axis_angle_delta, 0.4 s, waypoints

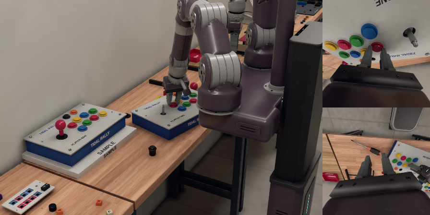R 256 -426 252, 0 0 -100, -26 97 0, 32. L 403 -165 80, 26 -25 -93, 71 71 0, 26. Base. Camera -410 1328 893, 45 -77 -44, -87 -50 -1

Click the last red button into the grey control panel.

right position: -0.1 0.0 0.0; rotation: -0.52 0.86 0.01 0.1
left position: -0.2 0.1 -1.7; rotation: 0.45 0.89 0.05 0.2; gripper: 0.0
base: 0.0 0.0 0.0
